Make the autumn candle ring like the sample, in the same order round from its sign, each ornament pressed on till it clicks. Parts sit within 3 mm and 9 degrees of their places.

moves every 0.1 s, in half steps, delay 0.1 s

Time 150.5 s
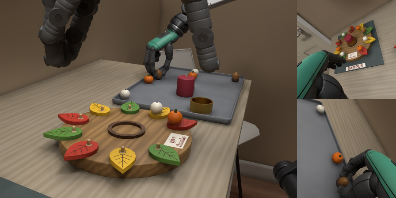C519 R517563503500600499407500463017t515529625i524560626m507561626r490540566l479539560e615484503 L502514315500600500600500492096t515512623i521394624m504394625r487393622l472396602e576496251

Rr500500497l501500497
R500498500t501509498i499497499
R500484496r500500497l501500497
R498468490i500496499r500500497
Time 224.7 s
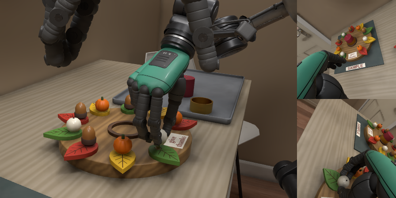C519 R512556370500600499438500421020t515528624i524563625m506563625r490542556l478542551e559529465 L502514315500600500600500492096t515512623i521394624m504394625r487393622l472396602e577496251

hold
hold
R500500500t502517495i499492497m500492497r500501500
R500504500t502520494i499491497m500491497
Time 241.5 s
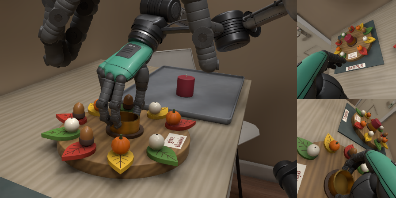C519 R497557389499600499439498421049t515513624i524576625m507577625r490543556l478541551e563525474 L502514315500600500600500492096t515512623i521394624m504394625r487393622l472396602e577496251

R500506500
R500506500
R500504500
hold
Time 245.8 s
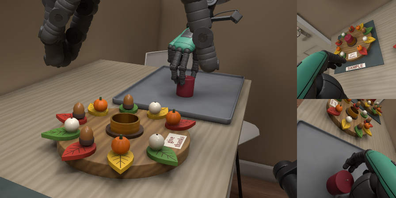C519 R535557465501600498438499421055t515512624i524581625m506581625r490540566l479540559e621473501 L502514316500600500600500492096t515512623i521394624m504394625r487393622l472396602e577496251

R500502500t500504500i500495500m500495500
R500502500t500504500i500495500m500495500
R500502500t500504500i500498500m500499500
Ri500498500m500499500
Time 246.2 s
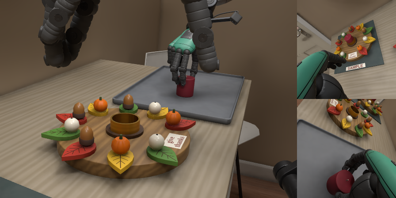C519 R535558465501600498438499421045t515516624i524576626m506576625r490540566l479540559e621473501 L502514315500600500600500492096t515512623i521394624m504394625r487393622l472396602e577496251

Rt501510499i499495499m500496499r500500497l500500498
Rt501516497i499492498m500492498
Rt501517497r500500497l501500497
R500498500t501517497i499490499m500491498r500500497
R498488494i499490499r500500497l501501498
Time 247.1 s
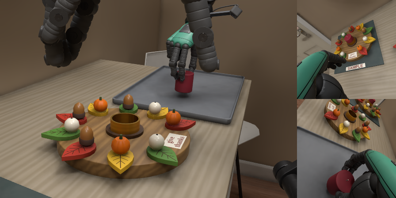C519 R533552460501600499438500421042t515518624i524575626m506575625r490540559l479540554e620473501 L502514315500600500600500492096t515512623i521394624m504394625r487393622l472396602e577496251

R457468416
R455472411
R455474411r499501499l500501499
R456478410
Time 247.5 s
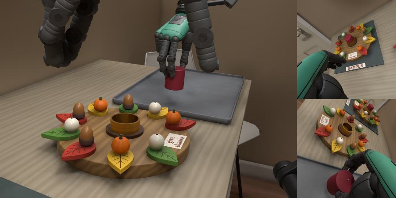C519 R524546442502600499438501421042t515518624i524575626m506575625r490541557l479541552e611485503 L502514315500600500600500492096t515512623i521394624m504394625r487393622l472396602e577496251

R456480408
R455482406r500502499l500500499
R453484407501500502500e401570454
R455488406
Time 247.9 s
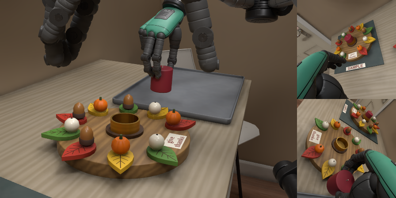C519 R514542423502600500438501421042t515518624i524575626m506575625r490543556l478542551e592508499 L502514316500600500600500492096t515512623i521394624m504394625r487393622l472396602e577496251

R456490408
R456492408
R456496408
R461506415
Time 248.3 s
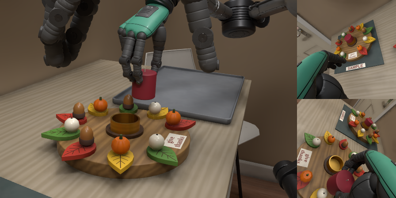C519 R504540403502600500438501421042t515518624i524575626m506575625r490543556l478542551e571517486 L502514315500600500600500492096t515512623i521394624m504394625r487393622l472396602e577496251

R466514428
R478520451
R488522477
R497516493
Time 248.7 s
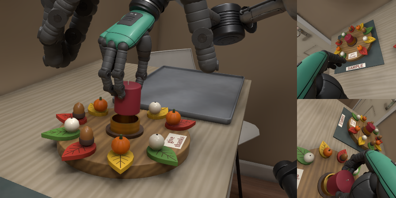C519 R498544390502600501438502421042t515518624i524575626m506575625r490543556l478542551e560521473 L502514315500600500600500492096t515512623i521394624m504394625r487393622l472396602e577496251

hold
hold
hold
hold
R500502500
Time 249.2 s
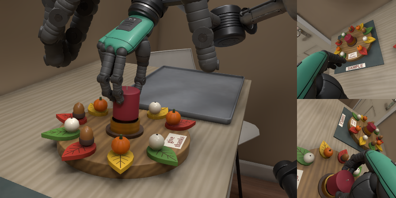C519 R498545389501600500438501421042t515518624i524575626m506575625r490543556l478542551e560522473 L502514315500600500600500492096t515512623i521394624m504394625r487393622l472396602e577496251

R498504501499500503500
R497504499
R497504499
R499506498
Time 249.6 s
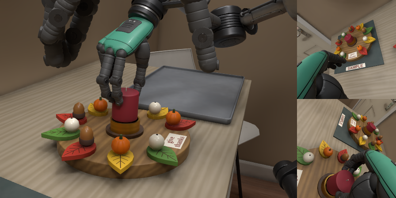C519 R497546389500600500438500421042t515518624i524575626m506575625r490543556l478542551e560523473 L502514315500600500600500492096t515512623i521394624m504394625r487393622l472396602e577496251

R500508500
R501512502
R500498500
hold
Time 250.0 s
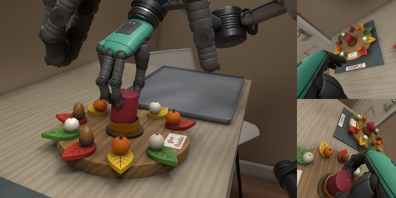C519 R497547389499600499438499421042t515517624i524574625m506574625r490543556l478542551e561523473 L502514315500600500600500492096t515512623i521394624m504394625r487393622l472396602e577496251

hold
hold
hold
hold
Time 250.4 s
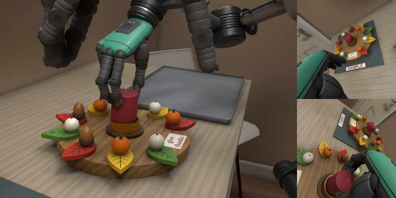C519 R497546389500600500438500421042t515517624i524574625m506575625r490543556l478542551e560523473 L502514315501600500600500492096t515512623i521394624m504394625r487393622l472396602e577496251

R501502502
R501506502
R501510502
R500514500
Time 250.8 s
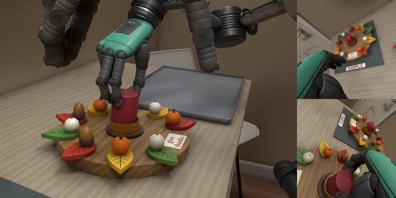C519 R497547389500600500438499421042t515517624i524574625m506574625r490543556l478542551e560523473 L502514315500600500600500492096t515512623i521394624m504394625r487393622l472396602e577496251

R500518500
R498498501500500500500
R496492502500500500500
hold
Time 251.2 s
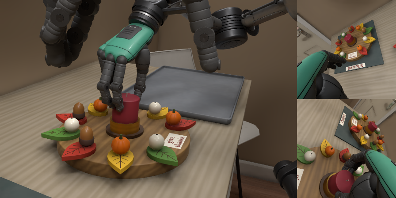C519 R497548389500600499438499421042t515517624i524574625m506574625r490543556l478542551e561523473 L502514315501600500600500492096t515512623i521394624m504394625r487393622l472396602e577496251

hold
hold
hold
hold
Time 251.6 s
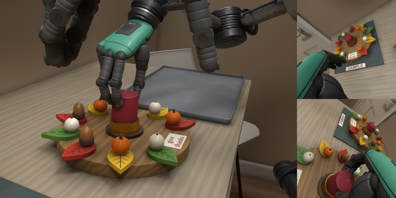C519 R497547389500600500438499421042t515517624i524574625m506574625r490543556l478542551e561523473 L502514315500600500600500492096t515512623i521394624m504394625r487393622l472396602e577496251

hold
hold
hold
R500494500502500499500
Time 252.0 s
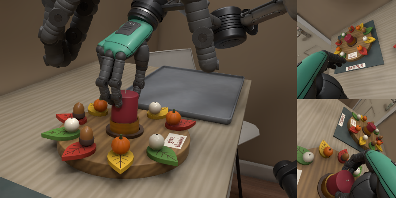C519 R497547389500600500438499421042t515517624i524574625m506574625r490543556l478542551e561523473 L502514315500600500600500492096t515512623i521394624m504394625r487393622l472396602e577496251

R500496500
R499502498501500497500
R502510499
R500512500t500519496i499492498m500493498
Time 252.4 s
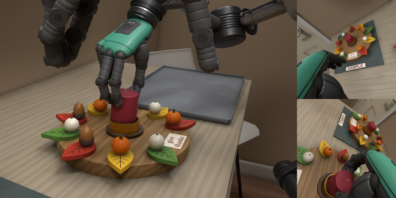C519 R497547389501600500438501421042t515517624i524574625m506574625r490543556l478542551e560523472 L502514315500600500600500492096t515512623i521394624m504394625r487393622l472396602e577496251

R498498501
R498496501
hold
hold
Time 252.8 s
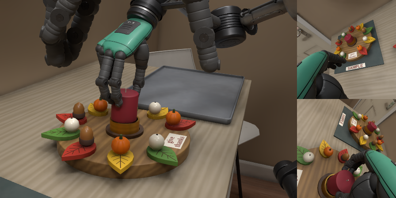C519 R497547389501600501438501421042t515518624i524574625m506575625r490543556l478542551e560523472 L502514315500600500600500492096t515512623i521394624m504394625r487393622l472396602e577496251

hold
hold
R500500500
R500504500
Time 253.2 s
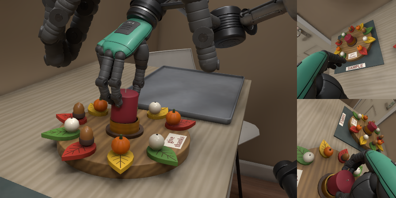C519 R497547389501600501438501421042t515518624i524574625m506575625r490543556l478542551e560523472 L502514315500600500600500492096t515512623i521394624m504394625r487393622l472396602e577496251

R500510500
R500512500t502518497
R499516503
R498500501500500500500
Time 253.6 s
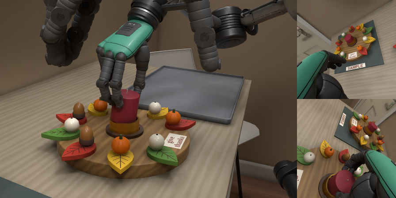C519 R497547389501600500439501421042t515517624i524574625m506574624r490543556l478542551e560523472 L503514315500600500600500492096t515512623i521394624m504394625r487393622l472396602e577496251

hold
hold
hold
hold
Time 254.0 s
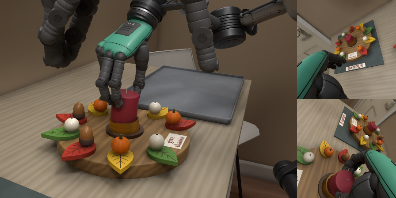C519 R497547389501600500439501421042t516517624i524574625m506574625r490543556l478542551e560523472 L502514315501600500600500492096t515512623i521394624m504394625r487393622l472396602e577496251

hold
hold
R498498501
R498494501
